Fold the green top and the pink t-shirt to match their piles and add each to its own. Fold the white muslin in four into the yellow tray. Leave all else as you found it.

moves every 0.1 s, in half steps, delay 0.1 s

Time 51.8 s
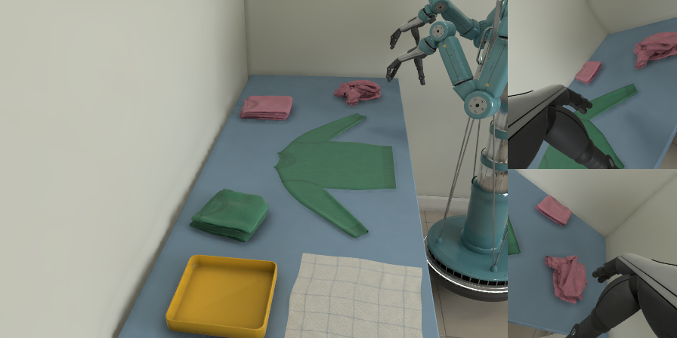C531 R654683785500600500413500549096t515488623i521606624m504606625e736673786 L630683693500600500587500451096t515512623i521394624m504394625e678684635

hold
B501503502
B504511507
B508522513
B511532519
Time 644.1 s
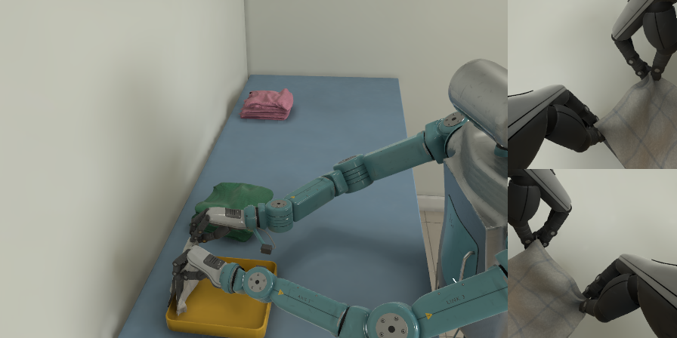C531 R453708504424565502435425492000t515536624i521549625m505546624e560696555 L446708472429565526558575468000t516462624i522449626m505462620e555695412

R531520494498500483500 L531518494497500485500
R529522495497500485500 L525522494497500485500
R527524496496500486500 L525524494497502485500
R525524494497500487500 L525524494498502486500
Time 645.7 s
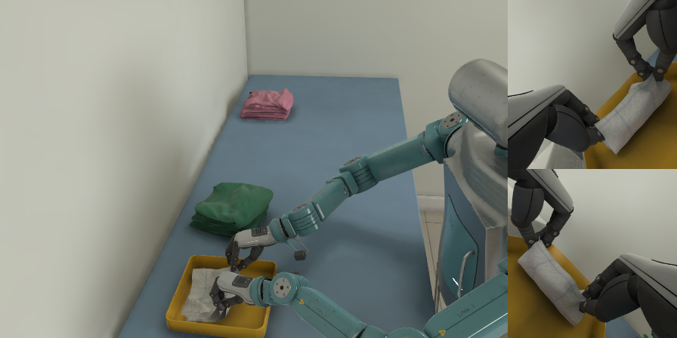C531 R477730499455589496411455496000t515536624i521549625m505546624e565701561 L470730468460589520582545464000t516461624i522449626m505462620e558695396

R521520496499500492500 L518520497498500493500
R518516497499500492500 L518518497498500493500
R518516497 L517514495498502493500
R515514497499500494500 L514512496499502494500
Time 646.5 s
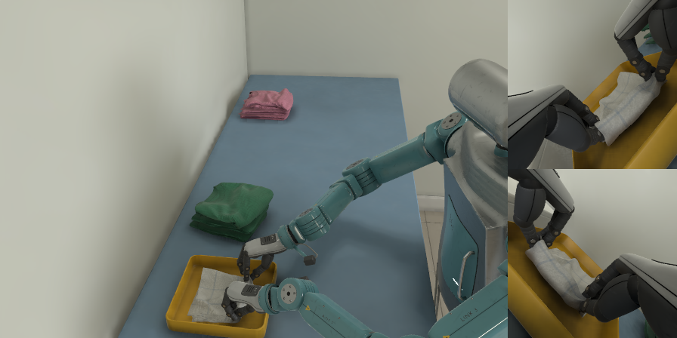C531 R484736498462593495407462497000t515536624i521549625m505546624e567703561 L475736466467592519585538463000t516461624i522449626m505462620e560696393

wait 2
Rt504534483 Lt503469485m500502499
Rt503525489i498485492m500497497 Lt502478490i497517492m500496501
Rt501507497i499503499m499510500 Lt500497498i499499498m499482504
Rt500493500i500515500m499519502 Lt499511501i499487501m499478505
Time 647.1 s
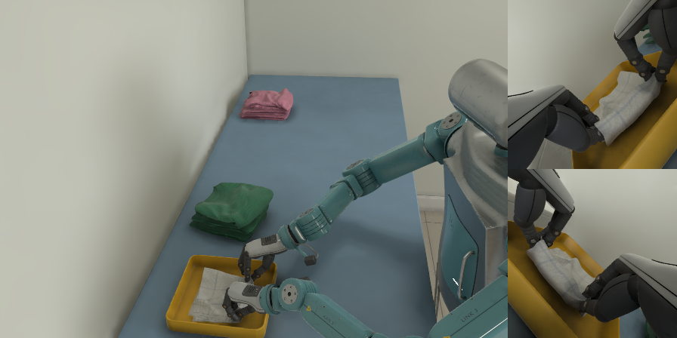C531 R484736497463593495407463497000t515537624i521550625m505547624e567703561 L476736466467592519585538463000t516461624i522449626m505460621e560696393

Rt500489501i500515500m499518502 Lt499514501i499487499m499481504
Rt500486501i500515499m500514501 Lt500515501i499485499m500485502
Rt500493501i500506500m500504500 Lt500506500i500494499
Rt500499500i500501500 Lt500501500i500498500m500495500
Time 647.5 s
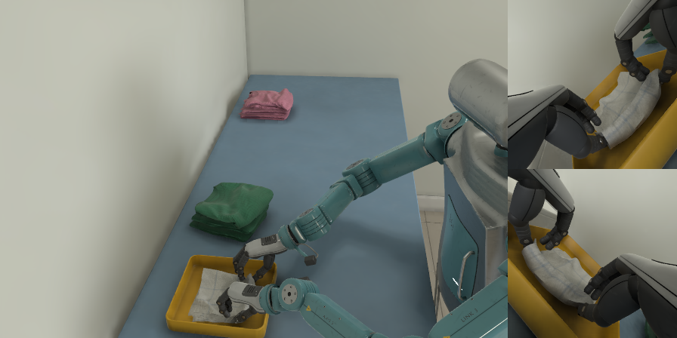C531 R484736498463593495407463497026t515526624i521568625m504567625e567703561 L476736466467592519585538463025t515474624i521433625m504435625e560696393

Lm500499500
Rm500499500 Lt500499500
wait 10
R503494500 L503494500
R506488499 L506488499e496488492
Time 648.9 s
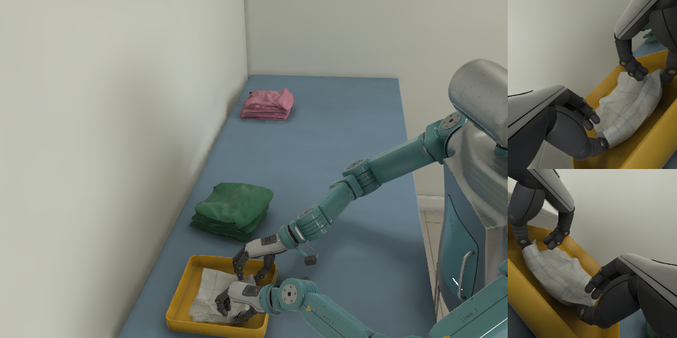C531 R484736498463593495407463497024t515528624i521566625m504566625e567703561 L476736466467592519585538463024t515473624i521434625m504434625e560696393

R510480498 L507480498e496486489
R513476497 L511476496
R515474497 L517474495500500497500
R518472497500500497500e494488511 L520472498499500494500
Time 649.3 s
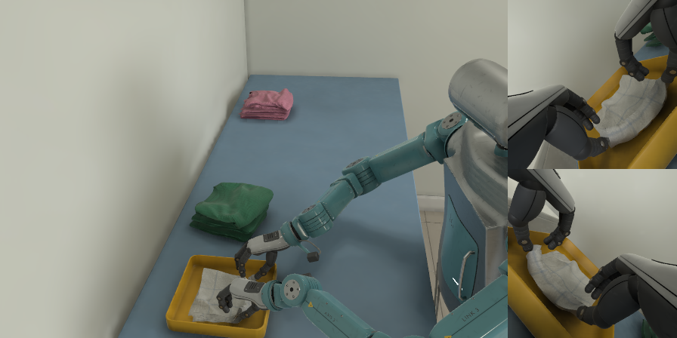C531 R487731497463593495407463497024t515528624i521566625m504566625e567702562 L478731466467593519585538463024t515473624i521434625m504434625e560694390

R521472496498500496500 L521472496499500494500
R521474496499500494500 L524474496499500494500
R518472497499500494500 L522472495
R518470497499500494500 L521472494499500494500
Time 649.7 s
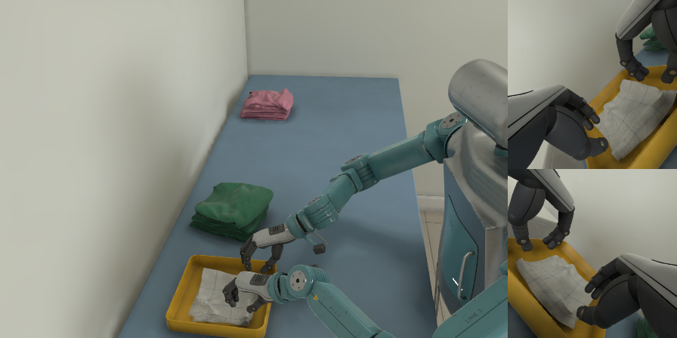C531 R491725496466594494406466497024t515528624i521566625m504566625e566700564 L483725465470594518586534463024t515473624i521434625m504434625e560691387

R518470499498500493500 L521470494498500493500
R519472502499500494500 L519470492498500493500
R517472504499500494500 L518470491499500494500
R517470504499500494500 L516472490499500494500
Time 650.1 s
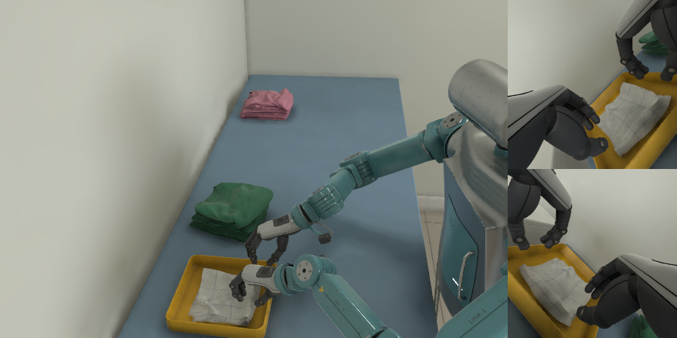C531 R495719496470595493405470497024t515528624i521566625m504566625e565698565 L487719463475595517588530462024t515473624i521434625m504434625e560688384

R516472505499500494500 L514474488499500494500
R513478506499500494500 L512476489499500494500
R509482505 L510480490
R506484505500500497500 L508484493500500497500
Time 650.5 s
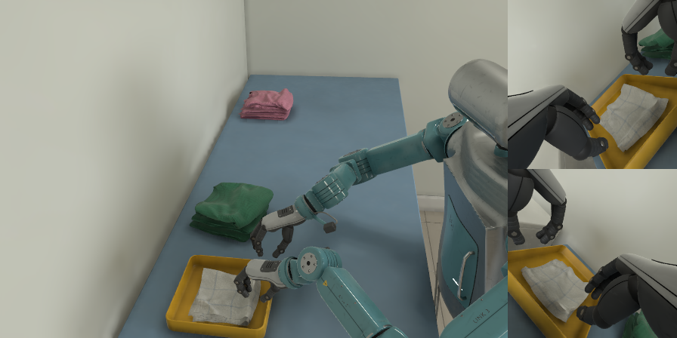C531 R498714497473596493404473498024t515528624i521566625m504566625e564696566 L490714461478596517589527462024t515473624i521434625m504434625e560685381

hold
hold
hold
R501500498
hold
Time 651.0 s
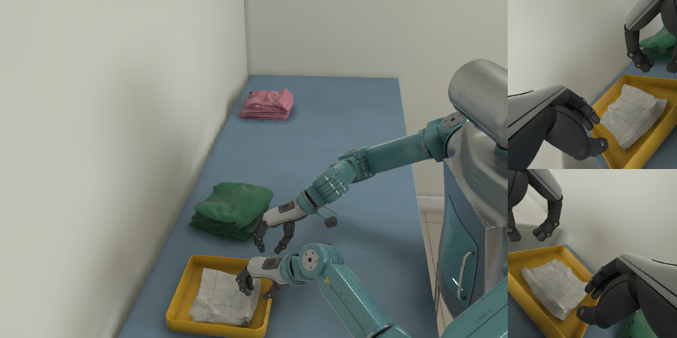C531 R498713498474596493404474498024t515528624i521566625m504566625e564696566 L491713461479596517589526462024t515473624i521434625m504434625e560685381

R503498503t500494500i500506500m500506500 L501498498t500506500i500494500m500493500
R506496505500498500500t500488500i500511500m500512500 L507494495t500512500i500488500m500488500
R511494509t500484500i500516500m500516500e502490514 L513492490497500500500t500516500i500484500m500483500
R514490508501498498500t500482500i500517500m500517500 L519490489497498500500t500518500i500482500m500482500
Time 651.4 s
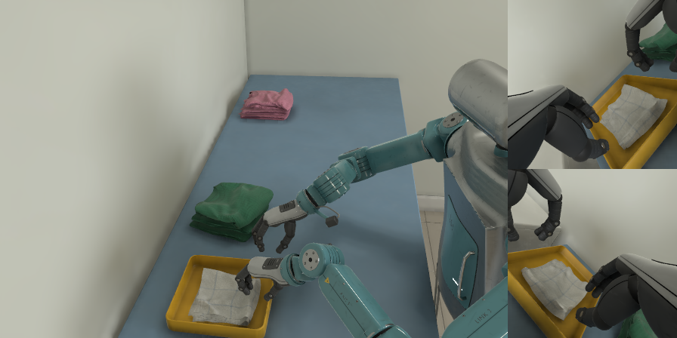C531 R499712498474596493404474497039t515520624i521574625m504574625e564695567 L491712460478596517589526462040t515480624i521426625m504426625e560684380

R516488513501496498500t500482500i500518500m500518500 L520490488t500518500i500482500m500482500e505488484
R519488515t500481500i500515500m500518500 L523488485498498499500t500518500i500482500m500482500
R523486516501496498500t500483499i500514500m500518500 L527486483498498499500t500518499i500484499m500483500
R525484517501496498500t500487498i500509499m500513499 L529484483498496499500m500488500
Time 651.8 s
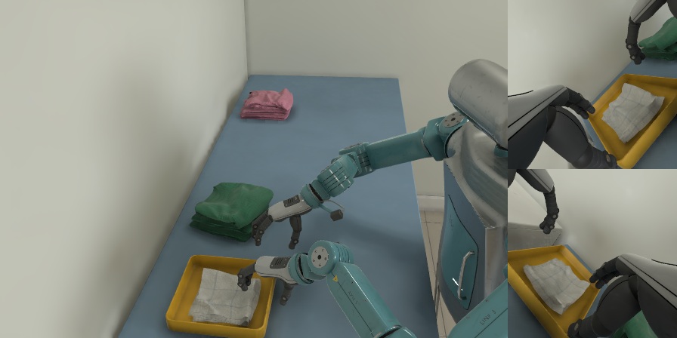C531 R503710501475596493403474495084t515497625i521595626m504596626e565694571 L496710457478597515589526463085t515503625i521402626m504403625e562682376

R525482517501496498500i500507499 L531484481498496499500i500495499
R526484519501496498500i500505499 L532482479498496499500
R526484519503494500500 L533482481
R526482519503494500500 L533482481498498499500
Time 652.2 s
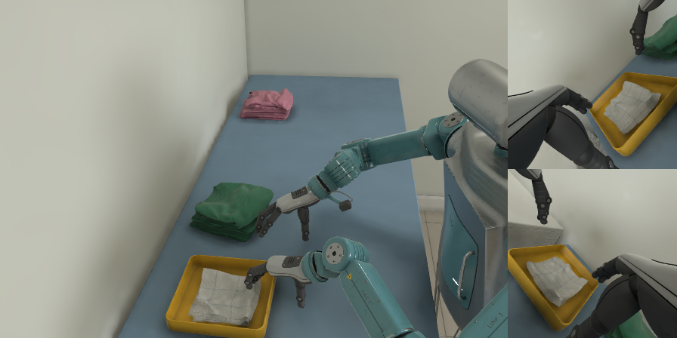C531 R509706505476597493404475491096t515488623i521605624m504607625e568692576 L503706452478597513590525466096t515512623i521394624m504394625e565681371

R526482519503496497500 L531482481497496497500
R526482519503496497500 L531482481
R525482520501494498500 L532484479498496499500
R526482519501494498500 L533484481498496499500
